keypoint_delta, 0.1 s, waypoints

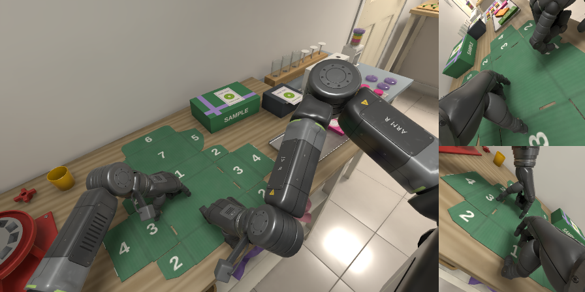R -24 553 259, -10 99 10, -69 -14 71, 29, tips 16 17 107, 16 78 108, 6 43 74, -10 40 66, -22 39 60. L -154 571 349, -1 100 0, -73 -1 -68, 66, tips 15 9 124, 15 -102 125, 6 -43 74, -10 -40 66, -21 -39 60. Base. Camera 585, -3 70 71, 100 4 0

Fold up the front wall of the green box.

R499517502497500501504502495t500499500i500500500m500500500r500500499l500500500 L503519502498497497491502491t500499499i501501500m500500500l500500500 B500500500
